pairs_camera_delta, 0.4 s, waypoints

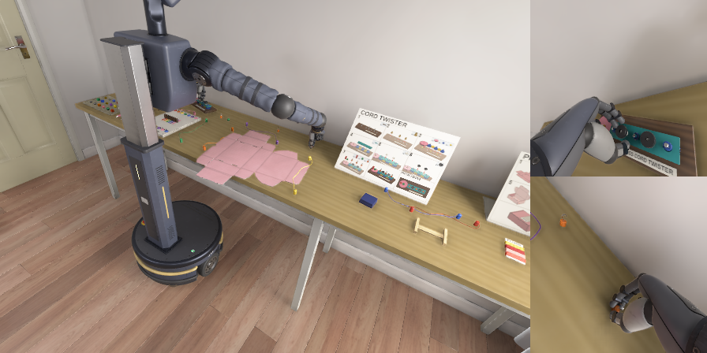R 256 -174 1478, -8 81 59, 27 -55 79, 5, tips 15 36 124, 24 53 126, 6 57 126, -10 42 59, -22 40 54. L -426 -524 1784, -7 81 58, -12 57 -81, 30, tips 15 -24 124, 24 -70 125, 6 -69 125, -10 -40 66, -21 -39 60. Base. Camera 723, 8 -81 -59

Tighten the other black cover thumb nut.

R: position x=+0 y=+0 z=+0 grip=-5 thumb thumb_x=+1 thumb_y=+7 thumb_z=-2 index index_x=-1 index_y=-3 index_z=-1 middle middle_x=+0 middle_y=-4 middle_z=-2 ring ring_x=+1 ring_y=-1 ring_z=+1 little little_x=+0 little_y=+0 little_z=+0 | L: position x=+1 y=+1 z=+4 rotation rx=+3.6 ry=-35.0 rz=-25.1 grip=+1 thumb thumb_x=+0 thumb_y=+0 thumb_z=+0 index index_x=+0 index_y=+0 index_z=+0 middle middle_x=+0 middle_y=+0 middle_z=+0 little little_x=+0 little_y=+0 little_z=+0
